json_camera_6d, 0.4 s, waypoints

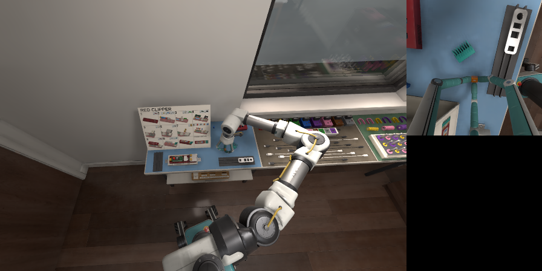R 138 91 1076, 1 49 87, -30 83 -47, 11, tips 0 -14 199, 12 8 199, -6 4 198. Base. Head -22 60. Camera 1009, 0 -49 -87
{"arm": {"position": [0.138, 0.091, 1.076], "rotation": [0.954, 0.259, -0.153, -0.301, 0.831, -0.467], "gripper": 0.011, "thumb": [0.000, -0.014, 0.199], "index": [0.012, 0.008, 0.199], "middle": [-0.006, 0.004, 0.198]}, "base": [0.000, 0.000, 0.000], "head": [-0.392, 1.049]}

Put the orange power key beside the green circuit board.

{"arm": {"position": [0.128, 0.071, 1.035], "rotation": [0.999, -0.050, 0.022, 0.054, 0.869, -0.493], "gripper": 0.000, "thumb": [0.000, -0.010, 0.198], "index": [0.008, 0.002, 0.197], "middle": [-0.006, 0.003, 0.197]}, "base": [0.000, 0.000, 0.000], "head": [-0.392, 1.049]}
